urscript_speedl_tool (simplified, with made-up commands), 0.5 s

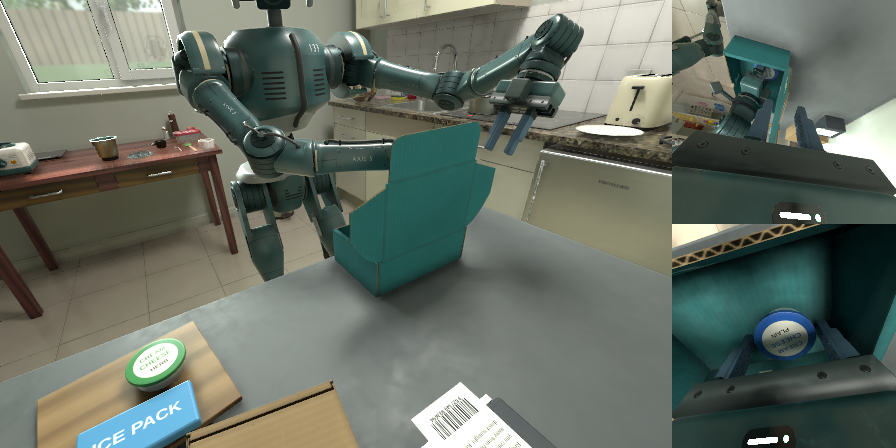R 167 380 585, 7 99 -12, 86 0 52, 85. L 318 161 604, -43 87 -25, 53 2 -85, 32. Base. Camera 1203, -2 47 88, 100 4 0

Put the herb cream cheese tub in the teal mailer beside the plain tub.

right: speedl(in_tool([-0.027, -0.024, -0.191, 0.01, 0.00, 0.00]), a=5)
right: rq_move(29)
left: speedl(in_tool([0.000, 0.000, 0.000, 0.00, 0.00, 0.00]), a=5)
left: rq_move(181)
set_base([0.000, 0.000, 0.000])
